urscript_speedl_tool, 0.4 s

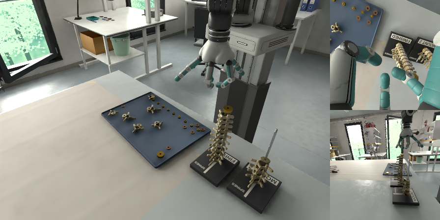R 151 346 617, 0 100 -1, 13 -1 -99, 25, tips 0 -22 133, 113 -37 129, 12 16 133, -12 16 133, -113 -37 129. Base. Camera 626, -1 59 81, 100 2 0

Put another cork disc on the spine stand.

speedl(in_tool([-0.049, -0.089, 0.133, 0.01, -0.01, -0.39]), a=5)
rq_move(223)
set_thumb([0.000, 0.009, -0.003])
set_index([-0.006, 0.004, 0.006])
set_middle([-0.004, -0.007, -0.005])
set_ring([0.005, -0.008, -0.005])
set_little([0.003, 0.002, 0.003])
set_base([0.000, 0.000, 0.000])
